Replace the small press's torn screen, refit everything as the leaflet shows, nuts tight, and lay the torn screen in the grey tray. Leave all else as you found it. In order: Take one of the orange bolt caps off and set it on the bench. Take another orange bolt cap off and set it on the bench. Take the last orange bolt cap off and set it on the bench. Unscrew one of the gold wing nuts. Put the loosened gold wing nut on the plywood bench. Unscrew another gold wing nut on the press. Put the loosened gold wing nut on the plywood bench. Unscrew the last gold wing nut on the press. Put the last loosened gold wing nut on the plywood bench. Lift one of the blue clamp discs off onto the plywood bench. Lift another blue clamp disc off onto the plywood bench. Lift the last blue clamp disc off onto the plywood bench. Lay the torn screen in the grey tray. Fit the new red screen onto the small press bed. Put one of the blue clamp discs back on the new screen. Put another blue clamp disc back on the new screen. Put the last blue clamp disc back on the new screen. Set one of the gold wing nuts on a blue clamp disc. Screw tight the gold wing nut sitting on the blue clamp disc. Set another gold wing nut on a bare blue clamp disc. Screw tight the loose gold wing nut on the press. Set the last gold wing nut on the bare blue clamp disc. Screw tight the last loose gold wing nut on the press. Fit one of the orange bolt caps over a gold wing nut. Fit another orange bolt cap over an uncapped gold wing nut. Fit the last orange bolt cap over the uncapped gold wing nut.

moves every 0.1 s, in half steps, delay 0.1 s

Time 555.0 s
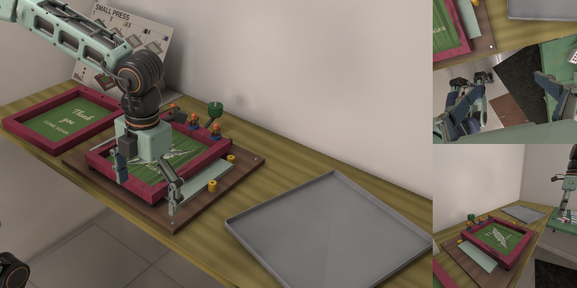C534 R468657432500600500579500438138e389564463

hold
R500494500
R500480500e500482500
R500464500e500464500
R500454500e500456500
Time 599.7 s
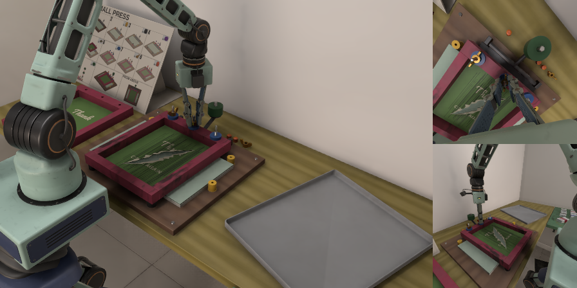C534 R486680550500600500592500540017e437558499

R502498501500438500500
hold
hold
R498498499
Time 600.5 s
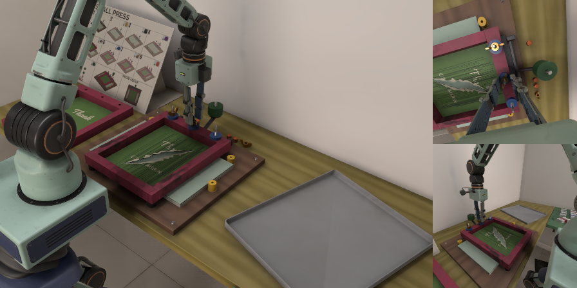C534 R486676549500600500563500578031e439555494

R476486489
R466496483
R472504488
R485512495
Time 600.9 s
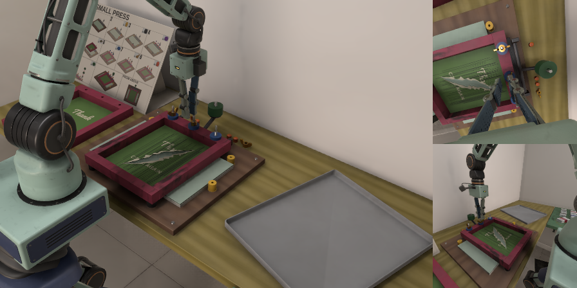C534 R481672547500600500563500578006e435552490

R494528498
R498540499
R500536500
R500524500
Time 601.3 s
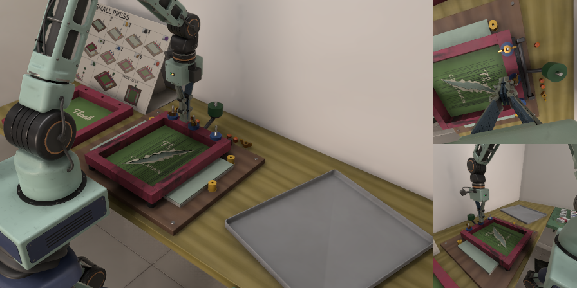C534 R480677546500600500563500578000e436553492

R500510500
hold
hold
hold
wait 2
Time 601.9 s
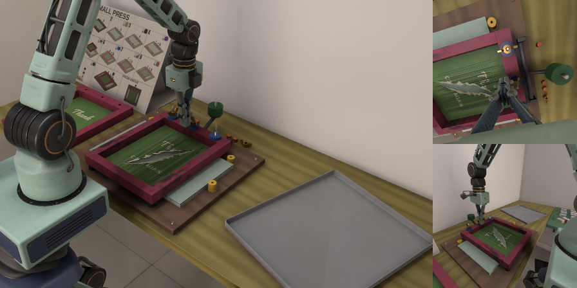C534 R480680546500600500563500578000e437554493

hold
R518500485e503500499
R535500472e508500494
R543500479
R547500498
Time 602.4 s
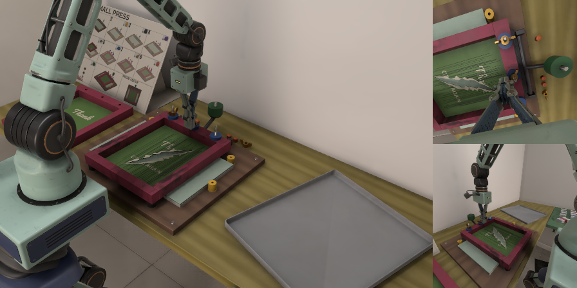C534 R484680543500600500563500578000e438554493

R546500521
R538500537
R519500547
R498500548
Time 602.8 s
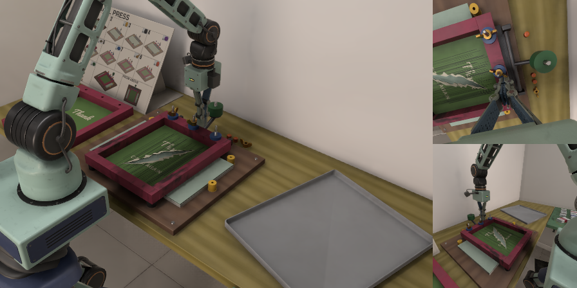C534 R493680548500600500563500578000e443558496

R476500544
R462500535
R453500517
R453500494
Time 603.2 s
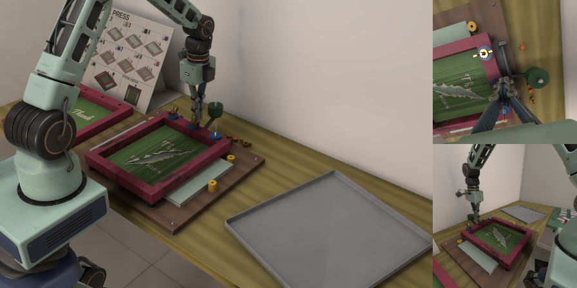C534 R488680557500600500563500578000e442561501

R456500474
R465500462
R483500453
R507498451
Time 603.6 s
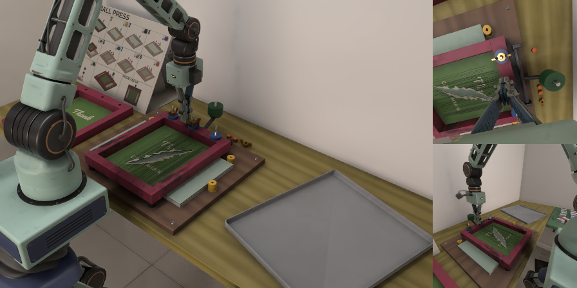C534 R479680551501600500563499578000e437556497

R529500455
R540500465
R547500487
R545500510
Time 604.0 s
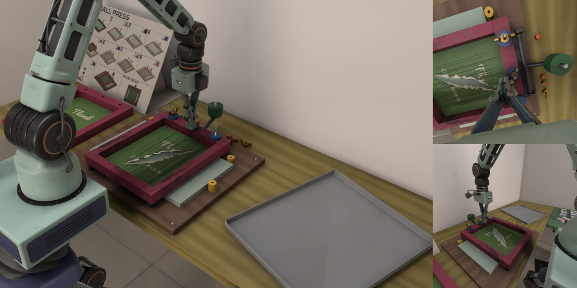C534 R485680542500600500563500578000e439554492

R542500530
R534500542e516526531
R513500547e504522531
R488500547
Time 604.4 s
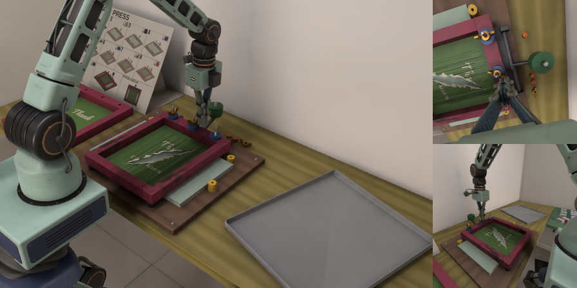C534 R494680549500600500563500578000e444559497

R468500542
R458500534
R452500508
R455498484
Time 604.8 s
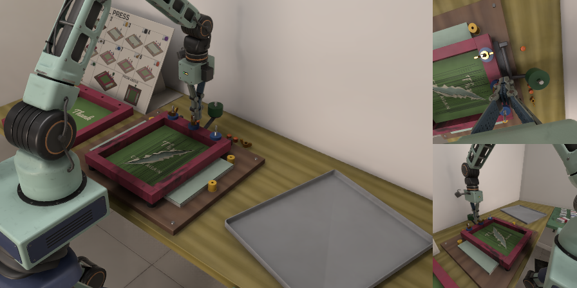C534 R487680557500600500563500578000e441560501

R459500466
R468500459
R492500452
R516498455
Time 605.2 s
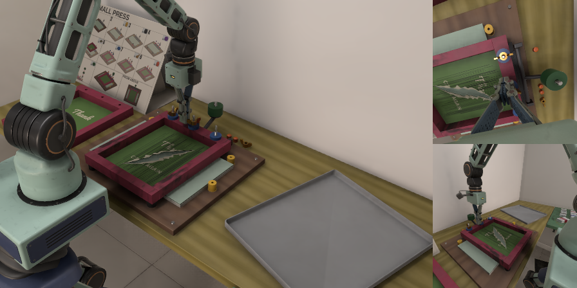C534 R479680548501600500563499578000e436555494

R536500460
R545500469
R547500493
R544500520
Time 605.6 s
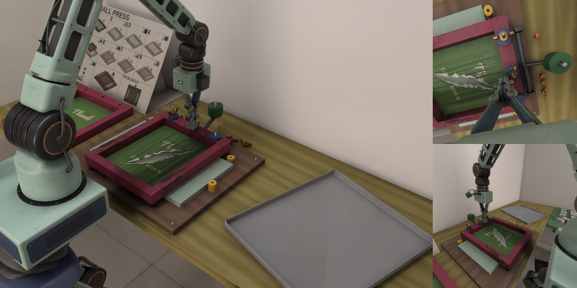C534 R486680542500600500563500578000e439554492

R537500539
R530500547
R505500546
R478500543
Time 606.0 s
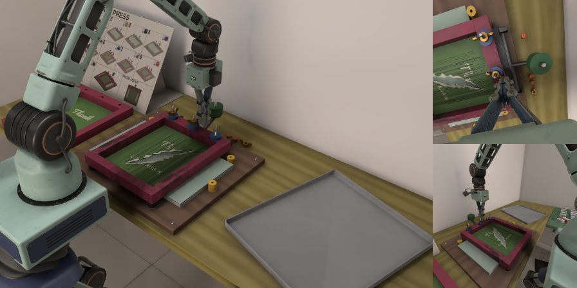C534 R494680550500600500563500578000e444559497

R459500538
R454500528e474496512
R455500501e473486499
R464500476
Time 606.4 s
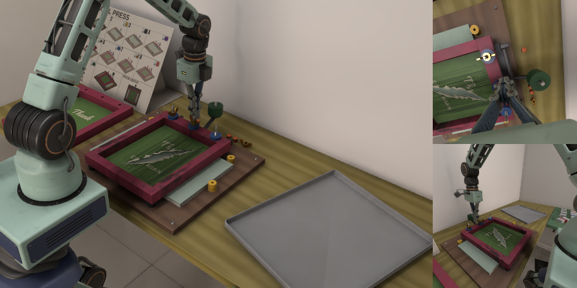C534 R485680557500600500562500578000e441560501

R479500475
hold
hold
hold
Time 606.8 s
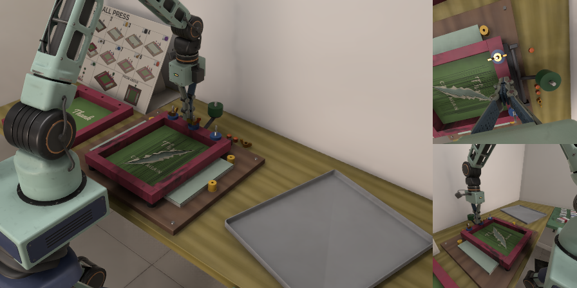C534 R481680553500600500563500578000e438557498

hold
R500500500
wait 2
R487500483
R479500465
R494500457
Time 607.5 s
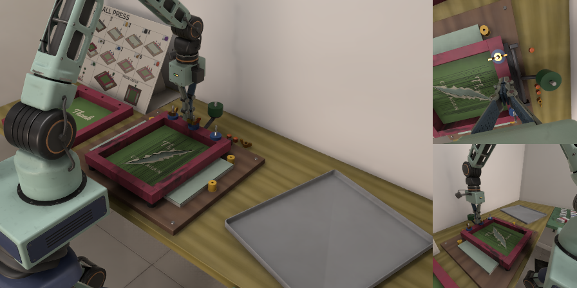C534 R481680552500600500563500578000e437556497

R521500459
R539500463
R544500471
R543500498
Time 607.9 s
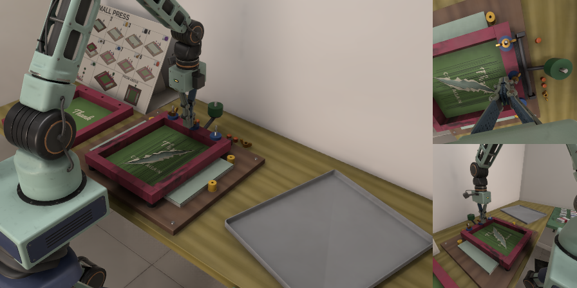C534 R485680543500600500563500578000e439554492

R540500525
R535502538
R528500542
R503500544
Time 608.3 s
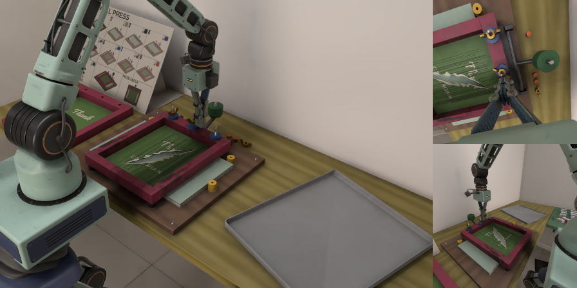C534 R493680548500600500563500578000e444559497

R479500541
R464500536
R461500526
R468500512
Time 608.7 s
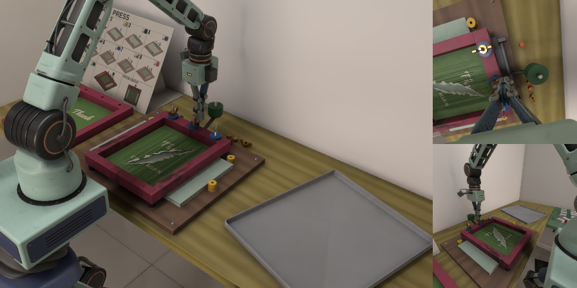C534 R489680555500600500563500578000e442560500

R479498499
R494488498
R503476503
R506466502
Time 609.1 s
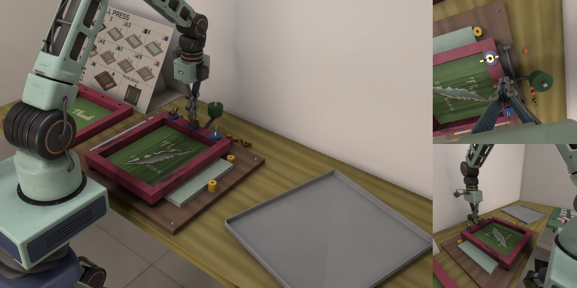C534 R485679557500600500563500578000e440559500

R503464492500500500531
R504476470
R507490451
R505498463
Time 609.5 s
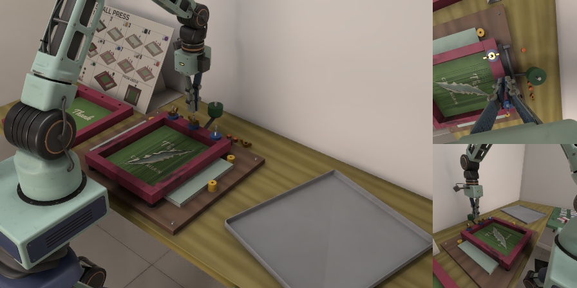C534 R485672554500600500563500578010e438556496

R501498485
hold
hold
hold
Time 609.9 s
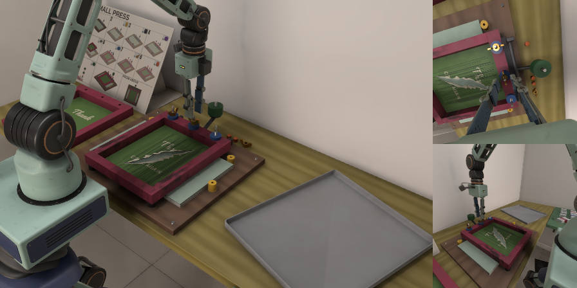C534 R486672549500600500563500578031e438554493

hold
R499512502500502500500e499506510
R499524502500504500500e501510515
R500534500500506500500e505512517
R500534500500506500500
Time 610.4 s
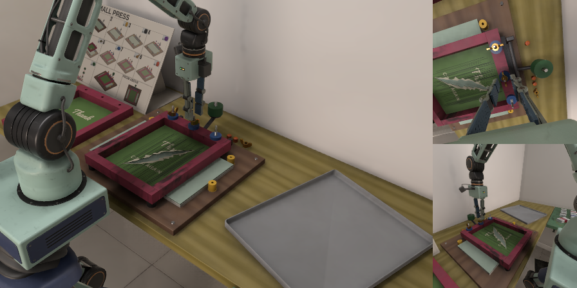C534 R486674550500600500564500577031e438555495

R500522500
R500512500500500500478
R500504500
R500500500500498500500
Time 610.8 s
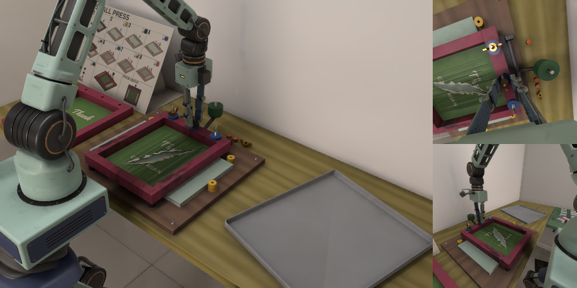C534 R486679550500600500566500575030e439557497

hold
hold
hold
hold
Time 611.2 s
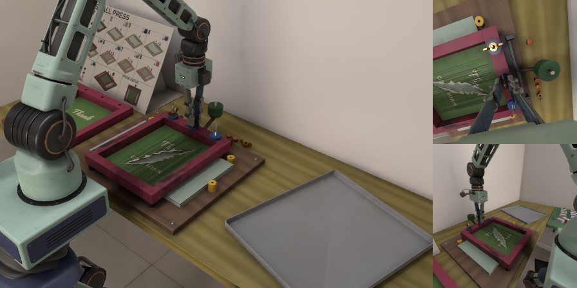C534 R486680550500600500565500576017e439557497

R500498500500496500500
R500494500500490500500
R500492500500488500500
R500494500500488500500
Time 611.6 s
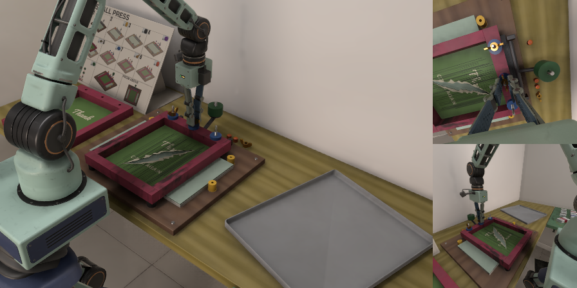C534 R486679550500600500561500579017e439557496

R499496502
hold
R500500500
hold
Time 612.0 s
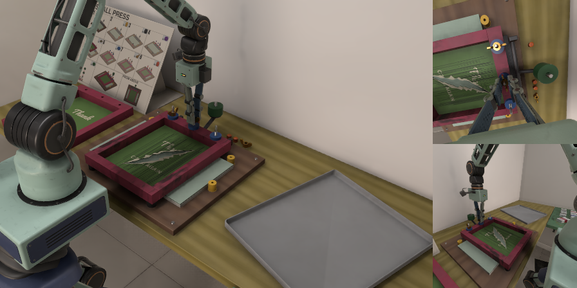C534 R486678550500600500558500581017e439557496

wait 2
R500474500
R499450504
R496448524
R492464552500502500500
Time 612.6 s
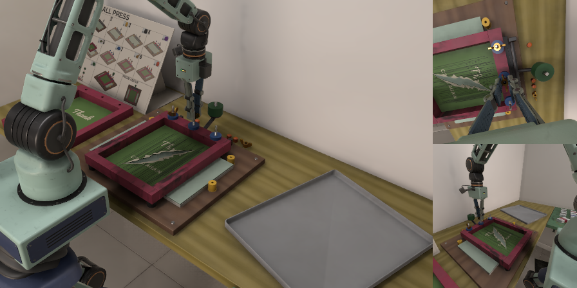C534 R486673550500600500558500581017e438555494

R488482581500504500500
R485492601500504500500
R482500610500504500500
R482510608502506501500
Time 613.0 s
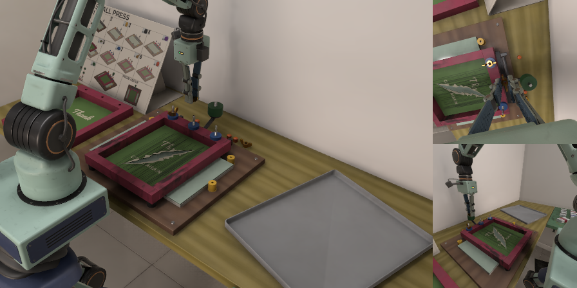C534 R484667566500600499560500580017e438560501

R485536595
R489566573503502499500
R495592543503502499500
R498604518
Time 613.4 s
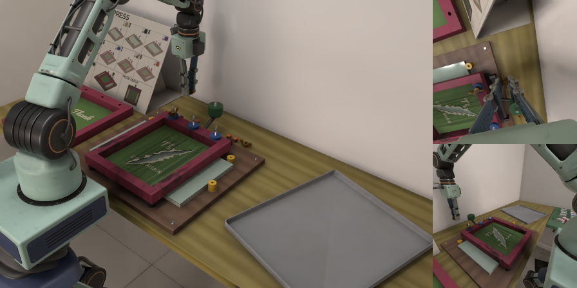C534 R480675586500600499562501578017e440573515

R501598503e507538528
R501582498
R501556498
R501530498
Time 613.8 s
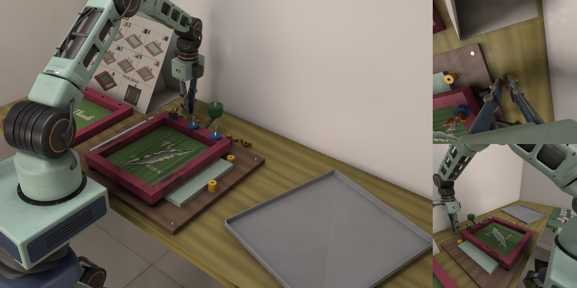C534 R480695588500600500563500578017e442582522

R501508498
hold
hold
R500500500
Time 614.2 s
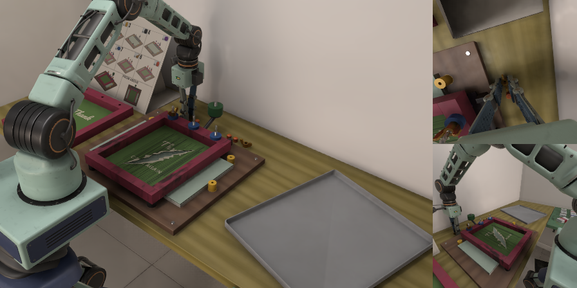C534 R480699588500600500563500578017e443583523

hold
R500500500500500500514
hold
hold
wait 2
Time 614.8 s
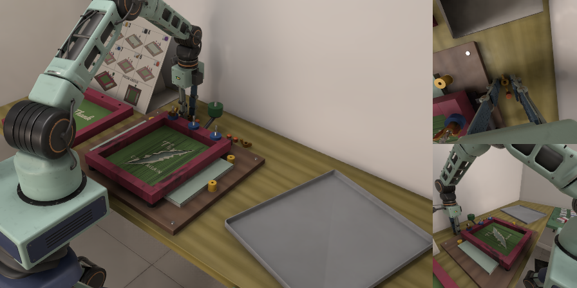C534 R480699588500600500563500578031e443583523

hold
R500490500
R500468500
R500440500
R500410500
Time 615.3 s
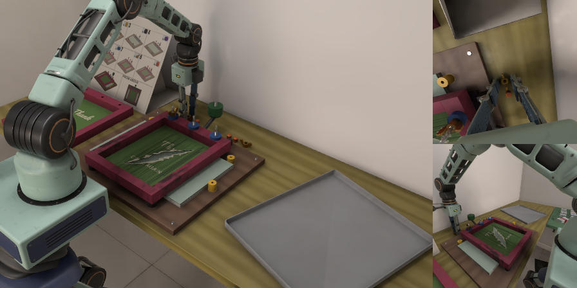C534 R480696588500600500563500578031e442582522

R499396497
R496392492
R492414482497514501500
R489446473497540501500
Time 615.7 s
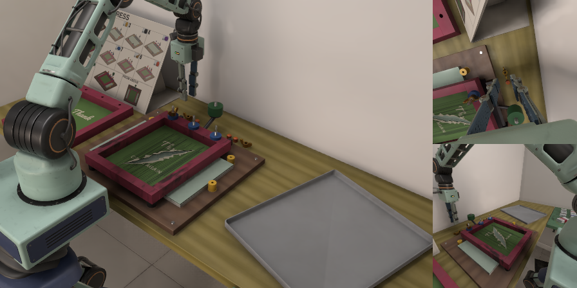C534 R480675588500600501563499578031e440573516

R484476462499562502500
R480490455500574500500
R476496449500576500500e459466477
R474500448500576500500
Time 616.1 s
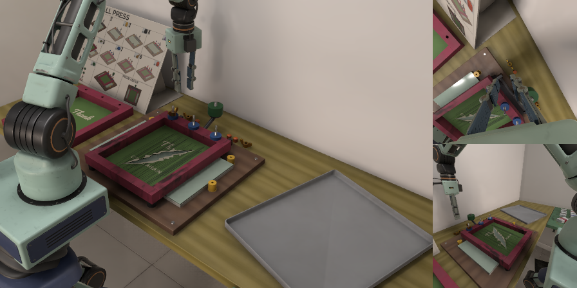C534 R476667580500600500589500546031e434564510

R476504449499578502500
R481508453499578502500
R483520458497566501500
R484532467498546499500
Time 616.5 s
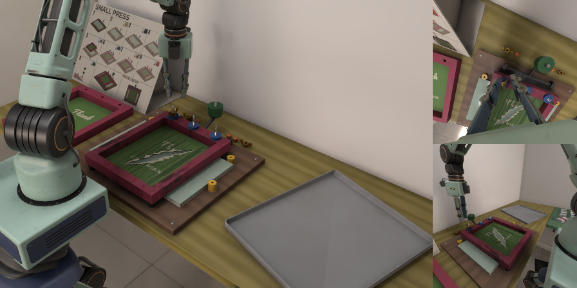C534 R472668569500600501599500489031e426558504

R490544480498526499500
R495550490
R499544497
R500526500
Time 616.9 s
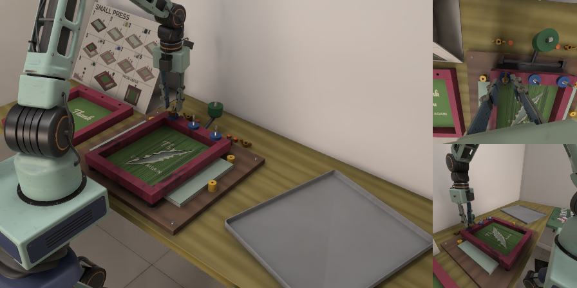C534 R469678563500600500594500466031e425559506

R500508500500498500478
hold
R500500500
hold
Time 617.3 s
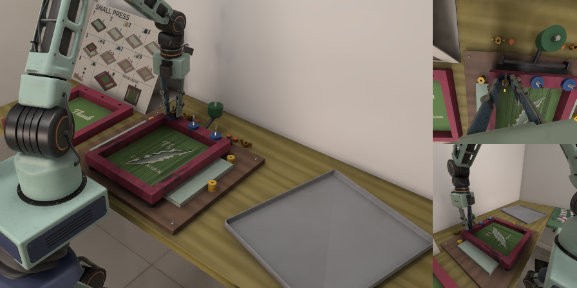C534 R469680563500600500594500467025e425560507

hold
hold
hold
hold
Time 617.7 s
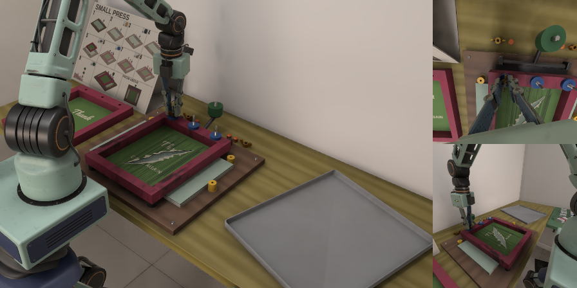C534 R469680563500600500594500467017e425560507

R500500500500454500500
R500500500500408500500
R500500500500392500500e522496487
R500500500500394500500
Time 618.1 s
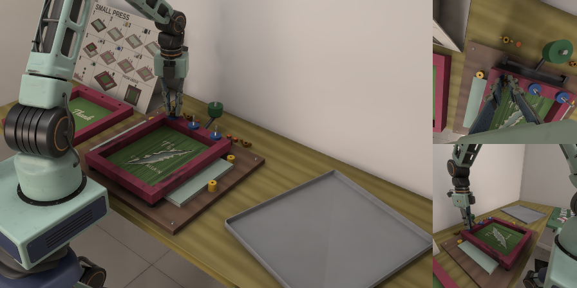C534 R469680563500600500600500500017e428559505

R500500500500392500500
R500500500500398500514
R500500500500438500500
R502500501500478500500
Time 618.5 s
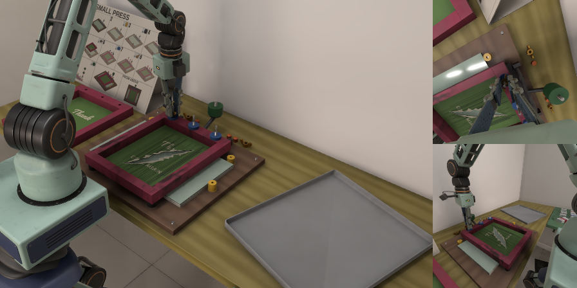C534 R469680563500600500570500571017e433558502

hold
R500498500
R498480499
R498460499
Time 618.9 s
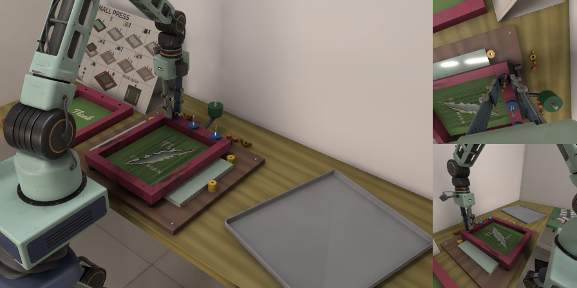C534 R469680563500600500563500578031e434558502

R496458499
R491468495499500502469
R478484490
R467496484
